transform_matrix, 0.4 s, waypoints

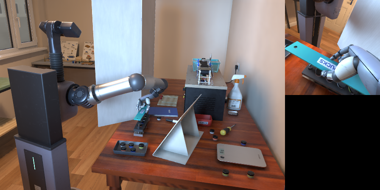R 336 -361 132, -49 -10 -87, -21 98 0, 21, tips 13 16 104, 13 62 105, 5 38 53, -9 37 47. Base. Camera -854 -961 676, 85 43 -32, 45 -89 1
matrix: -0.847 -0.210 -0.488 0.336 -0.182 0.978 -0.105 -0.361 0.499 0.000 -0.866 0.132; gripper: 0.021; thumb: 0.013 0.016 0.104; index: 0.013 0.062 0.105; middle: 0.005 0.038 0.053; ring: -0.009 0.037 0.047
base: 0.000 0.000 0.000

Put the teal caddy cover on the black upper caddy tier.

matrix: -0.844 -0.217 -0.491 0.363 -0.189 0.976 -0.108 -0.348 0.503 0.002 -0.865 0.117; gripper: 0.006; thumb: 0.016 0.050 0.091; index: 0.017 0.029 0.092; middle: 0.005 0.037 0.054
base: 0.000 0.000 0.001
